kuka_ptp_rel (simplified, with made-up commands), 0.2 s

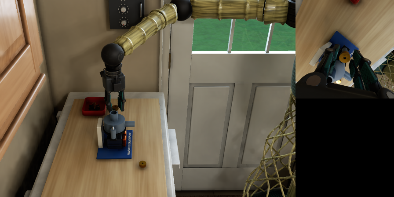R joints 82 45 89 82 -93 -81 -56, 860 -270 1011, 0 0 -100, -100 -5 0, 37. Torso joints 804. Base. Camera 1138 869 1738, -30 -81 -51, -94 35 0

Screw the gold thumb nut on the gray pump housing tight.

PTP_REL {A1 0.58, A2 0.02, A3 -0.69, A4 0.01, A5 0.41, A6 0.17, A7 -22.19}
SET_torso({t1 -1.9})
